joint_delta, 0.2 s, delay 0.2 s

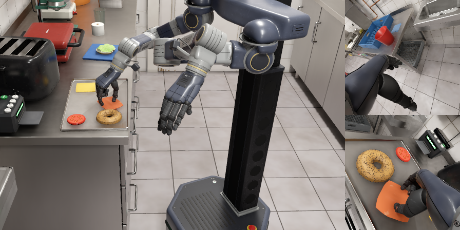R joints 61 58 -90 108 38 -69 36, 495 -187 19, 0 -1 -100, 98 19 0, 23, tips 15 20 124, 15 73 125, 6 44 74, -10 40 66, -21 39 59. L joints -20 92 59 104 -68 -98 -51, 460 389 263, 0 0 -100, -90 -43 0, 96, tips 15 12 123, 21 -106 124, 4 -106 125, -13 -107 122, -28 -104 102. Torso joints 562. Base. Camera 878 1238 861, -37 -77 -53, -91 41 4

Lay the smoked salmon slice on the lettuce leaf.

R500497496494499502498488t501514500i505494500m500500500r500500500l500500500 L500500500498500501502500 B500500500
